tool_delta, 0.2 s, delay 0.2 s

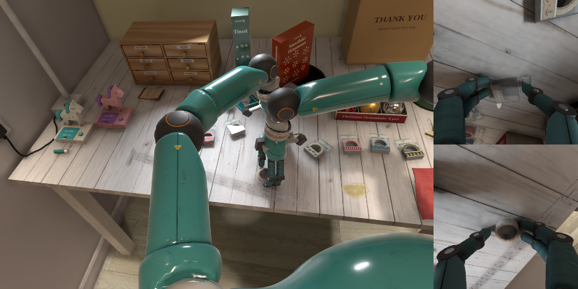R 45 677 463, -18 98 -6, 23 -2 -97, 51, tips 0 -34 145, 12 33 146, -12 33 146. L 96 673 612, 18 98 3, -14 0 99, 54, tips 0 36 145, 12 -35 147, -12 -35 147. Camera 697, -10 76 64, 99 13 0

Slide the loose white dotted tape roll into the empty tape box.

R500500501500500500478t500512500i500488500m500488500 L500500501500500500478t500488500i500512500m500512500
